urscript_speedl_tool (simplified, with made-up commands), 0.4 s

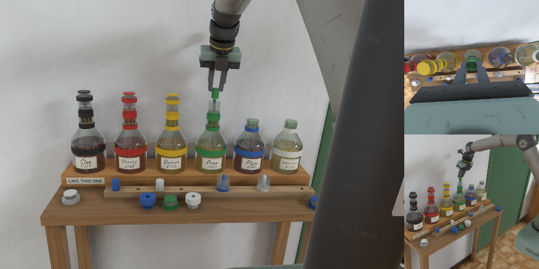R 52 177 884, -4 94 34, 99 0 10, 22. Base. Camera 1228, 2 35 94, 100 -6 0

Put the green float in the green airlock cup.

speedl(in_tool([-0.020, -0.001, 0.056, 0.00, 0.00, 0.00]), a=5)
rq_move(211)
set_base([0.000, 0.000, 0.000])
